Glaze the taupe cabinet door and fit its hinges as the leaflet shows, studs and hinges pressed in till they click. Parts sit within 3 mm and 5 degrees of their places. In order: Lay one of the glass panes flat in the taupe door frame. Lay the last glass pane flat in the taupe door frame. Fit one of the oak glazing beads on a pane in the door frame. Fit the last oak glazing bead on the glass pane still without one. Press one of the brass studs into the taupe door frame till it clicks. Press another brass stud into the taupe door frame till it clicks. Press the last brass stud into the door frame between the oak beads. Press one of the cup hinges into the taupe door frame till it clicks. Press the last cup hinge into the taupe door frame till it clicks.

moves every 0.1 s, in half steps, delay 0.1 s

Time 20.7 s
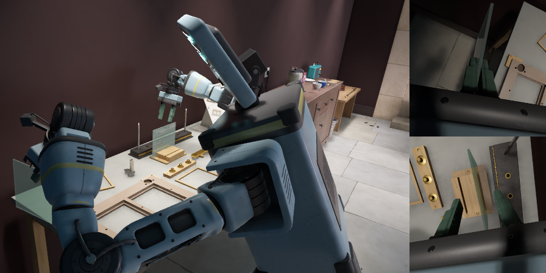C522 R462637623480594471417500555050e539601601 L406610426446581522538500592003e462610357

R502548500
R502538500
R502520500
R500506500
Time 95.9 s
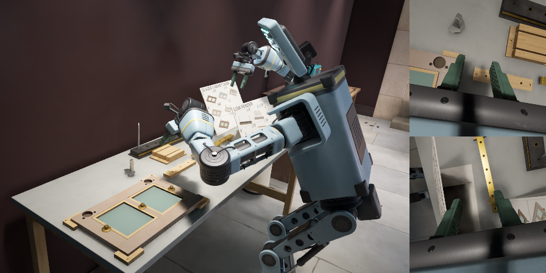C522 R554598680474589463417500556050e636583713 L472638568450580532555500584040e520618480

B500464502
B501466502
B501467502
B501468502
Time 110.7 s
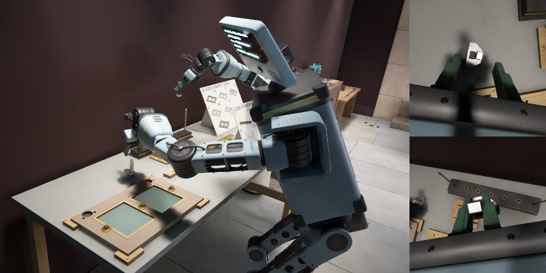C522 R474599642438577512518500598015e572583672 L437654566473589537581500559050e495617483

hold
hold
L500498498
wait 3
L496522512
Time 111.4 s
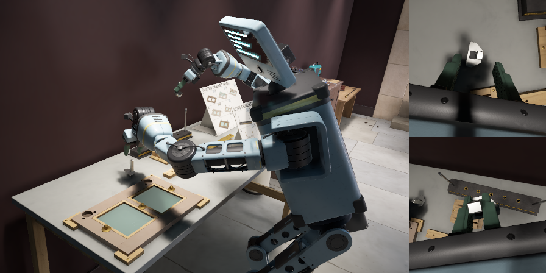C522 R474599642438577512518500598015e572583672 L437654566473589537581500559050e495617483

L493544521
L493558523
L494560517500502502500
L497556510
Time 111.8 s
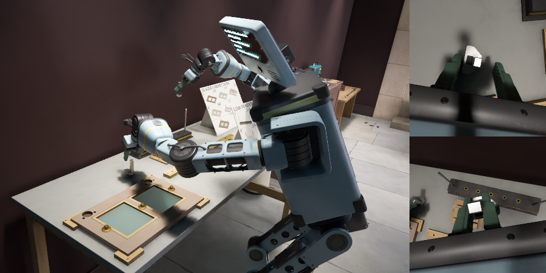C522 R474599642438577512518500598015e572583672 L436665571474589537581500558050e497620489

L498546504
L498540500
L500534500
L500520500
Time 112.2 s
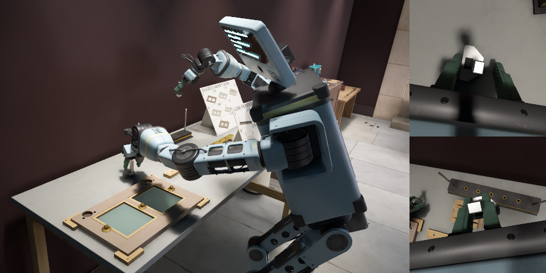C522 R474599642438577512518500598015e572583672 L436675571473589537581500558050e499623491

hold
hold
L500500500500500500460
L500500500500500500460
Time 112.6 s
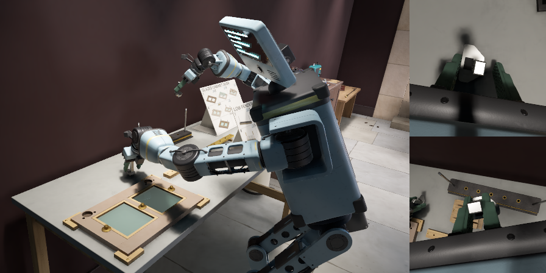C522 R474599642438577512518500598015e572583672 L436676571473589537581500558046e499624491

L500500500500500500460
L500498500500500500468
hold
hold
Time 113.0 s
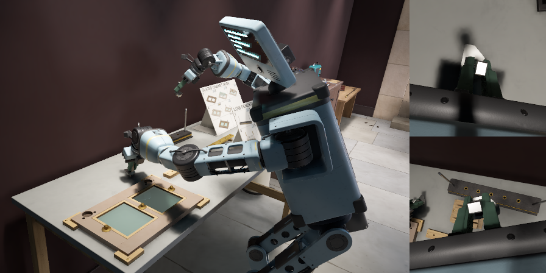C522 R474599642438577512518500598015e572583672 L436675571473589537581500558012e499624491

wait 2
L500472500
L500444498500498500500
L498426486500488500500
L494428469500476500500
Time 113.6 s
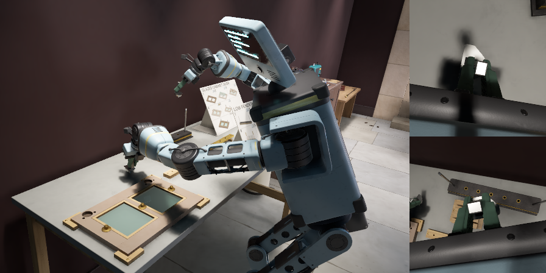C522 R474599642438577512518500598015e572583672 L436667571473589537580500559012e497620488

L488452452500466498500e490494466
L485482442500458498500
L486500438502454500500
L486502440502454502500
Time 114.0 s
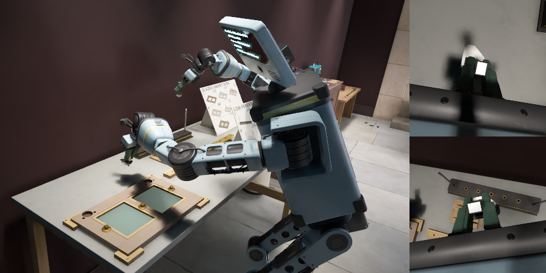C522 R474599642438577511518500598015e572584672 L433659560464589528561500579012e495620480

L486506438500456500500
L486506438500456500500
L486506436500454500500
L488504438500454500500
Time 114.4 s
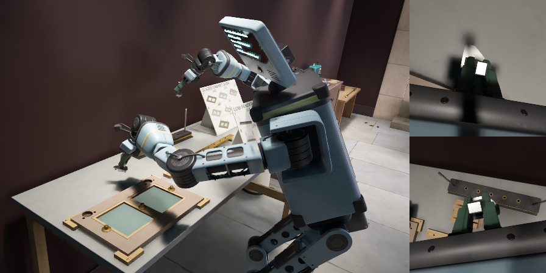C522 R474599642438577512518500598015e572584672 L429660546457589514530500595012e495622474

L488504436500454500500
L488504436500456500500
L486504436500456500500
L488504438500454500500
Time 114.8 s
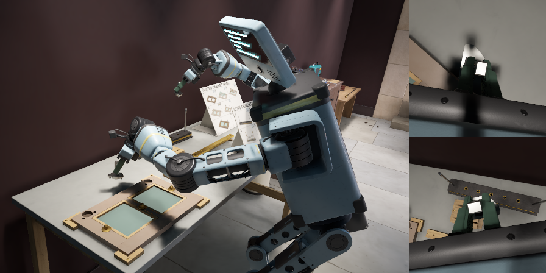C522 R474599642438577512518500598015e572584672 L427661531455589498496500600012e495623470

L490504436500454500500e496490485
L490504436500454500500e496486483
L488504436502454500500e496486485
L490504436500454500500e496482487
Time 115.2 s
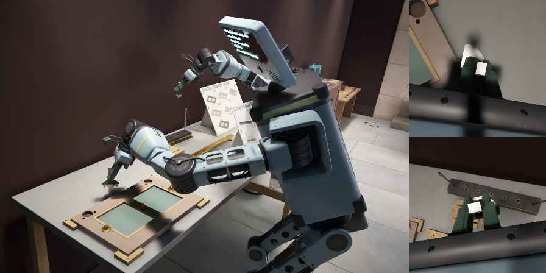C522 R474599642438577512518500598015e572584672 L424662518459589483461500592012e495621467

L490504434500456500500e496480487
L490502436500456500500e495478489
L492502438500456502500e495482493
L493504443500458502500
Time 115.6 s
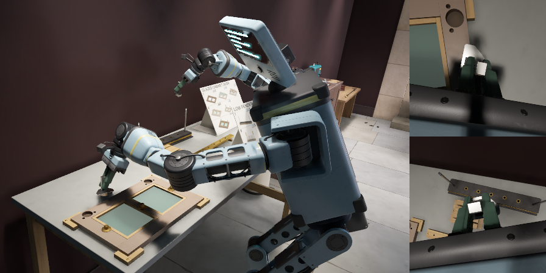C522 R474599642438577512518500598015e572584672 L422663504467589469433500574012e494617465

L494502455500466500500
L496502467500476500500
L498500484500488500500
L501500494500496500500
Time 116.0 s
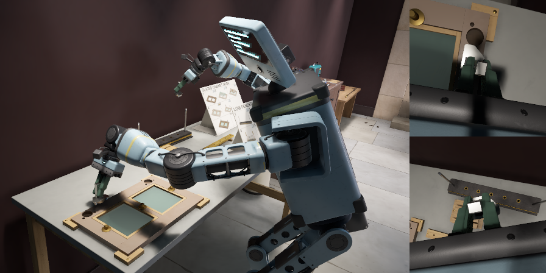C522 R474599642438577512518500598015e572583672 L421664495475589462417500556012e493616465

hold
hold
hold
hold
L488506486
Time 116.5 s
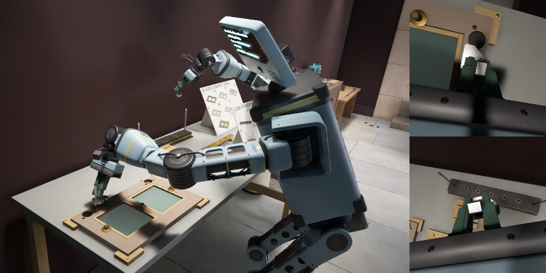C522 R474599642438577512518500598015e572583672 L421664494475589462417500556012e493616465

L478512469
L475514462500500502500
L474516464
L479520471
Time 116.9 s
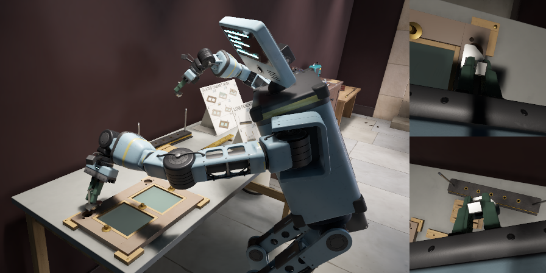C522 R474599642438577512518500598015e572583672 L416668487475589462417500556012e493616464

L486522480
L493518489
L498512498
L500510502
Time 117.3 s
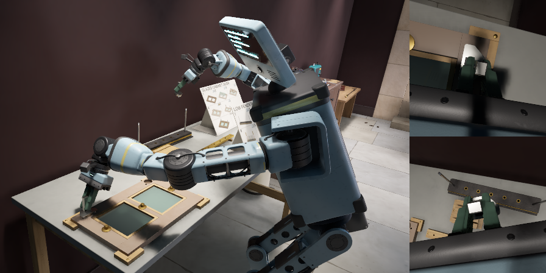C522 R474599642438577512518500598015e572583672 L414671485474589462417500556012e494617465

L500512500
L500512500502500500500
L500512500
hold
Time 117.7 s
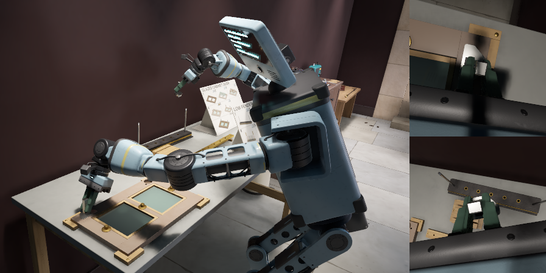C522 R475599642438577512518500598015e572583672 L414673485474589463417499556012e494618465

L500510500
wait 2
L500516500
L498522502
L498532500
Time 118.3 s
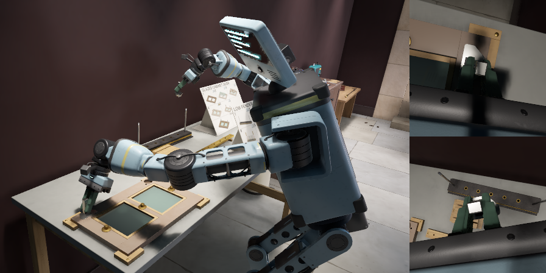C522 R475599642438577512518500598015e572583671 L414673485474589462417499556012e494617466

L498540500
L498544500502502502500
L498548500
hold
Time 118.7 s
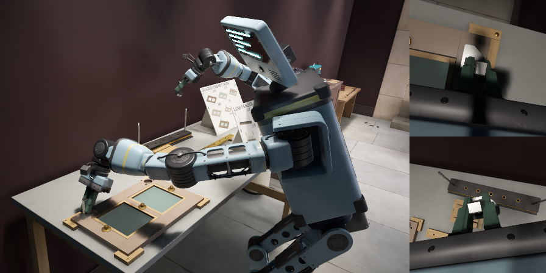C522 R475599642437577512518500598015e572583672 L414674485475589462417500556012e494617468

hold
hold
L498534502
L500520502
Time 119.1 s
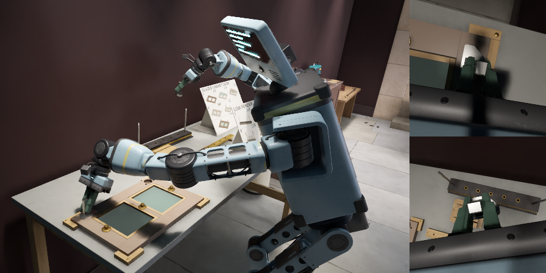C522 R475599642437577512518500598015e572584672 L414674485474589462417500556012e494617468

L500510502
L500502502
L500498502
L499496504
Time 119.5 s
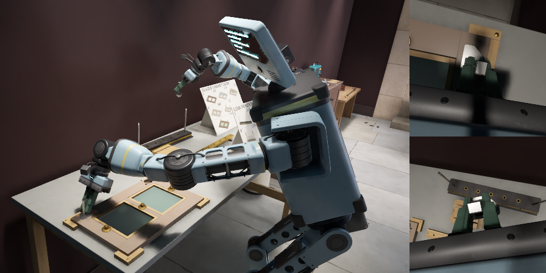C522 R474599642438577512518500598015e572584672 L414674485475589462417500556012e494618466

hold
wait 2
R499516476500502498500 L500498502504500501518
R495534447498506498500 L500498502504500501533
R491548426499510496500
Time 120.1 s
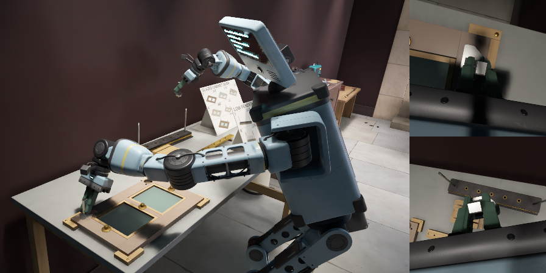C522 R474601639438578512519500598015e569584671 L414673485475589462417500556025e494617466

R491554416499510496500 L500496498
R491556410497510496500e437502470 L500470500
R491556410497510494500e432498467 L500438500500502500500
R491556410497510494500e430502461 L504414499500504502500
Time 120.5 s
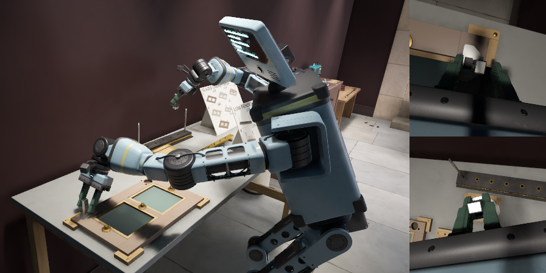C522 R472613620442580516527501596015e555584664 L413668485474589463417499556045e493614464

R491556410499510496500e429506455 L511408495498508502500
R493554412499510496500 L523426493498524502500
R493552416497510496500 L536452490498538502500
R491554416497510496500 L542474487498544504500
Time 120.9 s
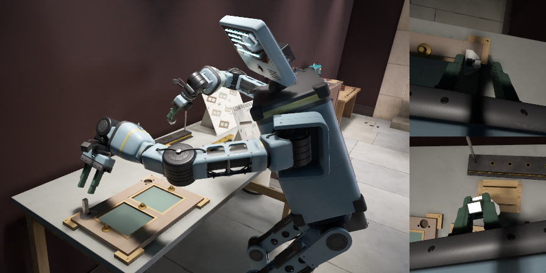C522 R470626601447583519535501594015e540587653 L417650484467588466426498567045e494610450

R491554412499510496500 L544482487498548504500
R491556410499510496500e437520427 L548488488498548504500
R491556410499510494500e441518422 L548488488497548506500
R491554410497510494500e446524416 L548486490497550506500
